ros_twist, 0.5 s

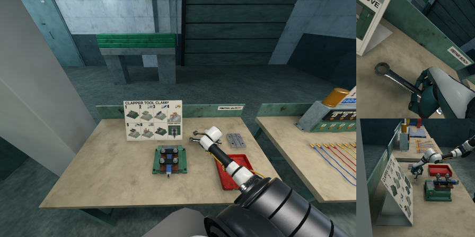R 425 -517 875, -1 0 -100, 76 -65 0, 7, tips 17 30 107, 19 60 108, 6 45 64, -10 42 57, -22 41 52. Base. Camera 62 -51 1568, 65 -41 -65, -53 -85 0

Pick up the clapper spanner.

twist: {linear: {x: 0.037, y: 0.001, z: 0.117}, angular: {x: -0.16, y: 0.08, z: 0.03}}
gripper: {position: 0.004}
thumb: {thumb_x: 0.000, thumb_y: 0.000, thumb_z: 0.000}
index: {index_x: 0.000, index_y: 0.000, index_z: 0.000}
middle: {middle_x: 0.000, middle_y: 0.000, middle_z: 0.000}
ring: {ring_x: 0.000, ring_y: 0.000, ring_z: 0.000}
little: {little_x: 0.000, little_y: 0.000, little_z: 0.000}
cmd_vel: {linear: {x: 0.000, y: 0.000}, angular: {z: 0.000}}
